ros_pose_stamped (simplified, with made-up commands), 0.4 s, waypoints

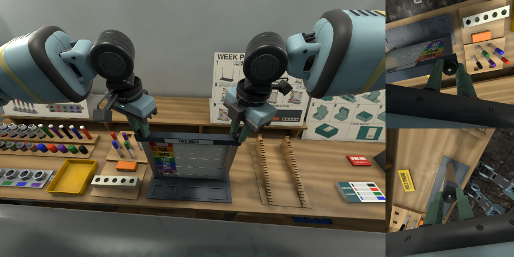R 398 -101 294, 0 1 -100, -81 -58 0, 23. L 393 170 293, 0 1 -100, 43 90 1, 23. Base. Head 4 48. Camera 110 5 628, 67 5 -74, 7 -100 0
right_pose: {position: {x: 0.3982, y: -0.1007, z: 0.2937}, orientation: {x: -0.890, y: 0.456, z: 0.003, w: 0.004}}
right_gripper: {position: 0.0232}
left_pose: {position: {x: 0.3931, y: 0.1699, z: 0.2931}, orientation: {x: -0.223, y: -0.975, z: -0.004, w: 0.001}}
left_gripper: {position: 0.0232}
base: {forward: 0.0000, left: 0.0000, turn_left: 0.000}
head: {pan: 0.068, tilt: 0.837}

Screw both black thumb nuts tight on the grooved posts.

right_pose: {position: {x: 0.3981, y: -0.1007, z: 0.2945}, orientation: {x: -0.923, y: 0.386, z: 0.004, w: 0.003}}
right_gripper: {position: 0.0362}
left_pose: {position: {x: 0.3942, y: 0.1702, z: 0.2941}, orientation: {x: -0.146, y: -0.989, z: -0.004, w: 0.001}}
left_gripper: {position: 0.0362}
base: {forward: -0.0001, left: 0.0000, turn_left: 0.000}
